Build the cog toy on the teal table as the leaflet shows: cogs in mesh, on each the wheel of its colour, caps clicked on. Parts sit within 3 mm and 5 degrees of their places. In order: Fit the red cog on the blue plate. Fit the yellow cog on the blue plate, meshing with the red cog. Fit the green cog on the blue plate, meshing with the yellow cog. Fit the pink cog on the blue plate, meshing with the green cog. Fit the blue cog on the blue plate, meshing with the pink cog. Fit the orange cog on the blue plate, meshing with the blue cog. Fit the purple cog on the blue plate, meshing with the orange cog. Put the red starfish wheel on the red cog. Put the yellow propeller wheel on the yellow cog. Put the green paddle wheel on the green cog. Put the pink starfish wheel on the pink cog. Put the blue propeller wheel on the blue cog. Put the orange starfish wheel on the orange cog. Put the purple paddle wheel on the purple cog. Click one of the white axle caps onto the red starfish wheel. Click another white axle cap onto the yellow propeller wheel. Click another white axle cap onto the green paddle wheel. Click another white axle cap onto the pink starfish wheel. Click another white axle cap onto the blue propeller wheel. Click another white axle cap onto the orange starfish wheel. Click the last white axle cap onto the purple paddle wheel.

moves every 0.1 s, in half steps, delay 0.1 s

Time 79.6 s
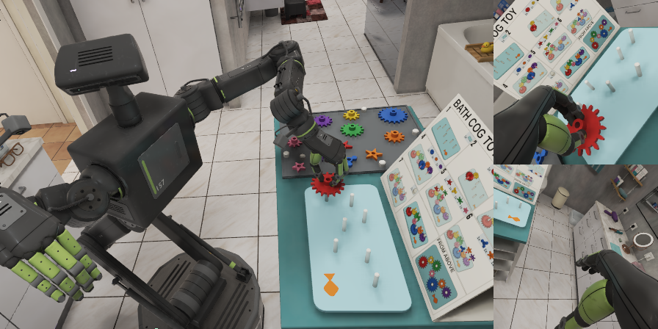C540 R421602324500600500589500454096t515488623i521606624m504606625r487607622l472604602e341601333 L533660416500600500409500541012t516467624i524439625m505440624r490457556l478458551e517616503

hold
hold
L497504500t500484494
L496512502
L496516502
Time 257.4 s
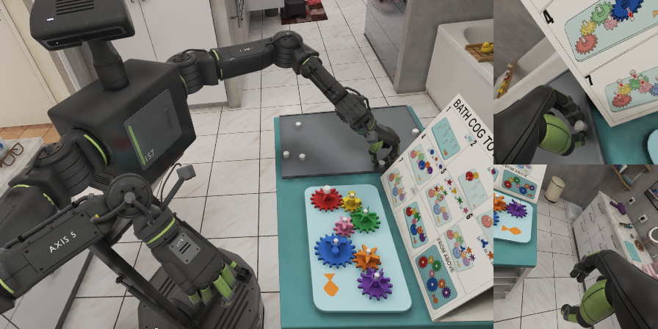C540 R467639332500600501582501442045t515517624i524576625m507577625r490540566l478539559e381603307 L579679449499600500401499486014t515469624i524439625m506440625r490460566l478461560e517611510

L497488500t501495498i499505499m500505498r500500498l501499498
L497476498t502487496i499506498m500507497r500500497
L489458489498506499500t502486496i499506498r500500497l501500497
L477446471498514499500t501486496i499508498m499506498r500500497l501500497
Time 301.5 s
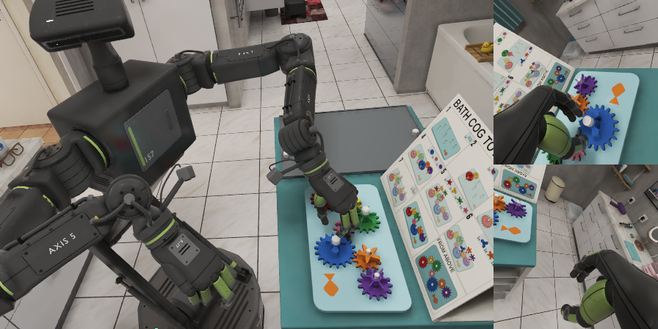C540 R467640332500600501582501442045t515517624i524576625m507577625r490540566l478539559e381604307 L530660380500600499429501570028t515475624i523432625m507432626r490460564l478461557e520599472

L479502611500522500500r500500501l500500502
L478512612502522501500e492500613
L476516611502522501500
L476516608502522501500
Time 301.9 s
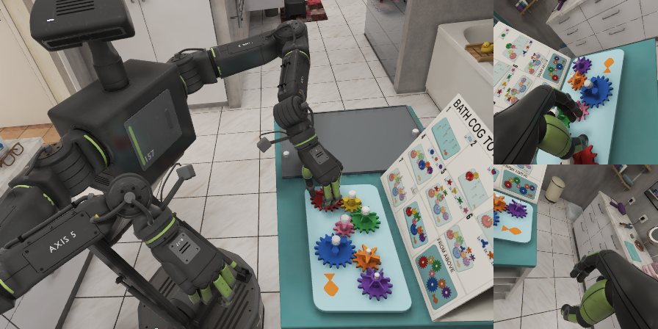C540 R467639332500600501582501442045t515517624i524576625m507577625r490540566l478539559e381603307 L525661403501600500440501580028t515475624i523432625m507432626r490460566l478461559e520599495

L477518609502520501500
L477518609502520501500
L477518609502522501500
L477516609500522503500
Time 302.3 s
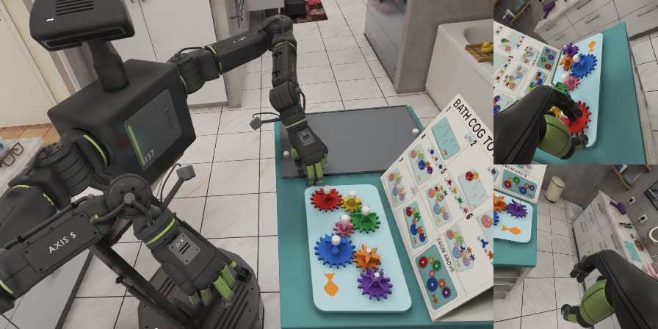C540 R467639332500600501582501442045t515517624i524576625m507577625r490540566l478539559e381603307 L520665427501600500453500588028t515475624i523432625m507432626r490460566l478461559e512602521

L478516608500522503500
L478516608500522500500
L477516607500520500500
L477516604502520501500
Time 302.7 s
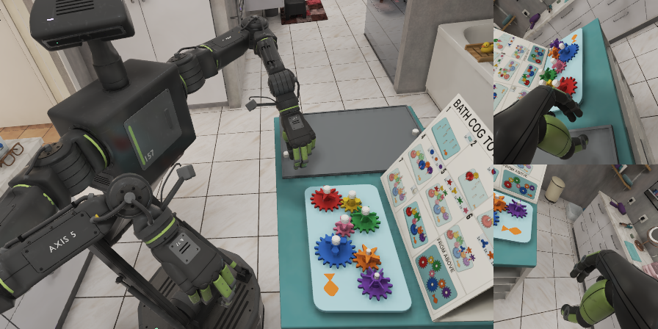C540 R467639332500600501582501442045t515517624i524576625m507577625r490540566l478539559e381603307 L515669450501600500468501595028t515475624i523432625m507432626r490460566l478461559e493607544

L481516592503520500500
L485516574503516500500
L490516548502510501500
L495514526
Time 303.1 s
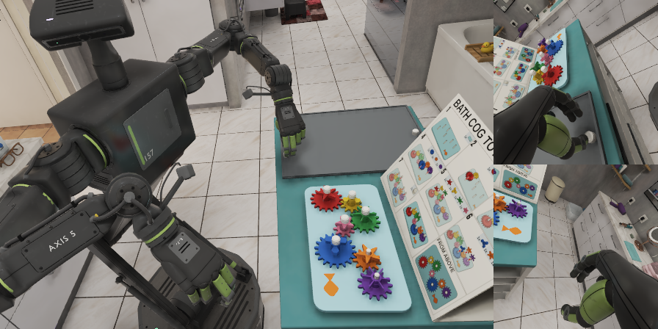C540 R467639333500600501582501442045t515517624i524576625m507577625r490540566l478539559e381603307 L510673468501600500480500598028t515475624i523432625m507432626r490460566l478461559e473611556

L499508512500502500500e486508504
hold
hold
hold
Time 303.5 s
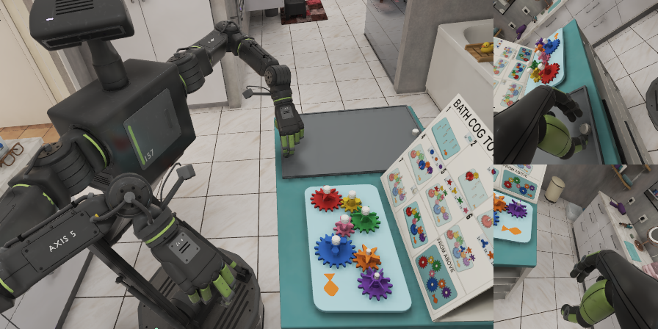C540 R467639333500600501582501442045t515517624i524576625m507577625r490540566l478539559e381603307 L510674470501600500481500598028t515475624i523432625m507432626r490460566l478461559e469613557

hold
hold
L500500497
hold
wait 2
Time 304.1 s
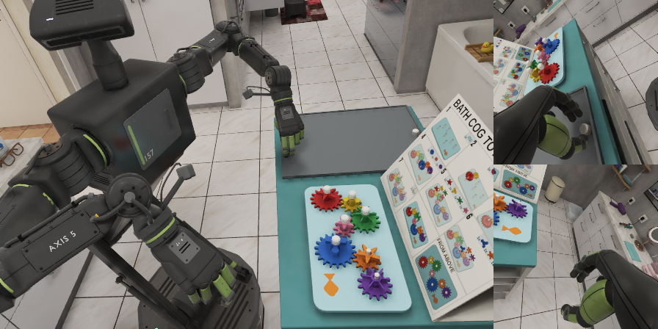C540 R467639333500600501582501442045t515517624i524576625m507577625r490540566l478539559e381603307 L510674470501600500481500598028t515475624i523432625m507432626r490460566l478461559e470613557

L500512500
L499522502
L499518502
L500510500
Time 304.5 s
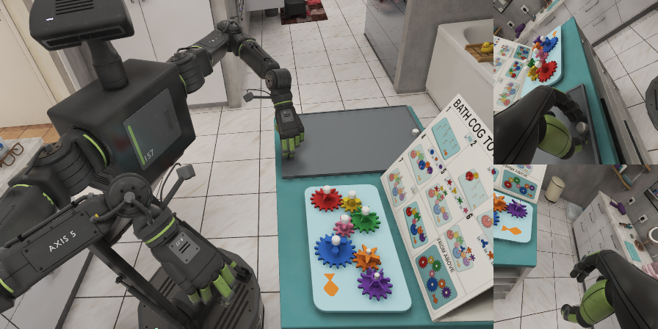C540 R467639333500600501582501442045t515517624i524576625m507577625r490540566l478539559e381603307 L510677470500600500481500598028t515475624i523432625m507432626r490460566l478461559e470612557

hold
hold
hold
L497498500t500495500i500510500m500506500
L497500500
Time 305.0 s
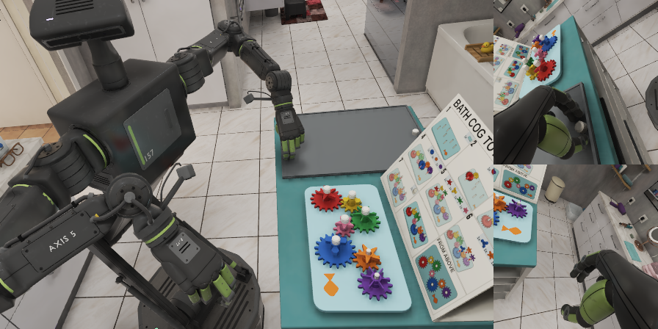C540 R467639333500600501582501442045t515517624i524576625m507577625r490540566l478539559e381603307 L510678470501600500481500598028t515475624i523432625m507432626r490460566l478461559e471612557

Lt500495500i500505500m500506500
Lt500496500i500503500m500505500
Lt500496500
L500496500t500499500i500501500m500501500
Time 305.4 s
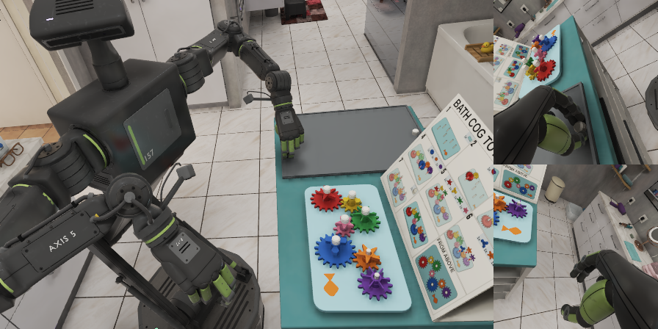C540 R467639333500600501582501442045t515517624i524576625m507577625r490540566l478539559e381603307 L510679470501600500481500598014t515469625i524440626m507440626r490460566l478461559e471612557

L501488498t501494498i499503499m499503498l501500499
L501478493t501488496i499505498m499506497r500500497l501500497
L504468472500498500500t502484495i499507497m499508496
L508462448502494501500r500500497l501500497
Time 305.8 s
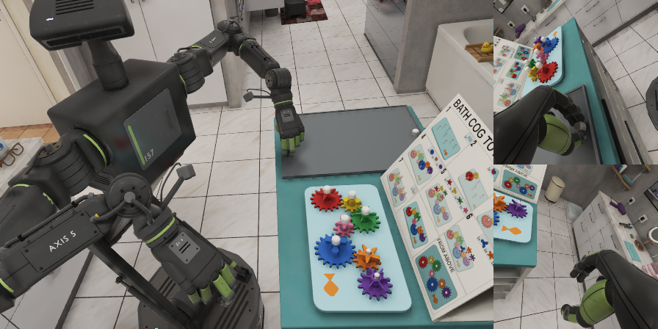C540 R467639333500600501582501442045t515517624i524576625m507577625r490540566l478539559e381603307 L510676469501600500481500598012t515467624i523441625m506440625r490460564l479461558e471612557

L512464420502490501500t501486496i499507498m500508497r500500497l501499498
L517470401500488500500l501499498
L522476392498486499500r500500497l500500498
L524480392498486499500l500500498e599466410
